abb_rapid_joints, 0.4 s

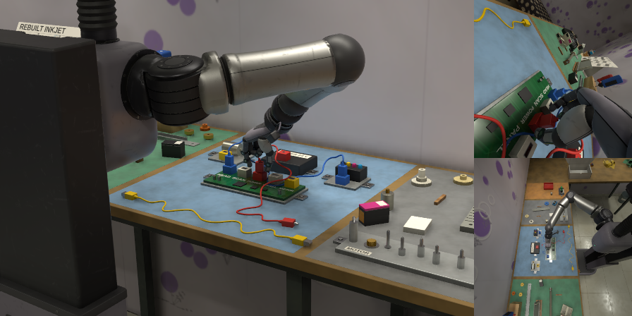R joints 101 43 56 101 -52 -29 -63, 477 -29 48, 15 5 -99, 0 100 5, 22, tips 13 15 104, 13 64 105, 5 36 63, -8 34 57. Torso joints 773. Base. Camera -834 -947 611, 76 57 -32, 59 -81 -3
MoveAbsJ [100.8,42.6,56.3,100.8,-52.4,-29.2,-63.1], vmax, fine, tool0;
g_MoveTo 21.9;
Set_thumb [12.8,15.5,104.5];
Set_index [12.5,63.7,105.3];
Set_middle [5.1,36.3,63.4];
Set_ring [-8.4,33.7,57.0];
Set_torso [773.2];
Set_base [0.0,0.0,0.0];

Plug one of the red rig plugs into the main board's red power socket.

MoveAbsJ [106.1,44.2,56.3,104.6,-51.3,-38.4,-64.7], vmax, fine, tool0;
g_MoveTo 23.9;
Set_thumb [12.4,14.8,104.4];
Set_index [12.3,63.1,105.2];
Set_middle [5.0,37.4,64.9];
Set_ring [-8.4,33.7,56.0];
Set_base [-0.1,0.3,0.0];
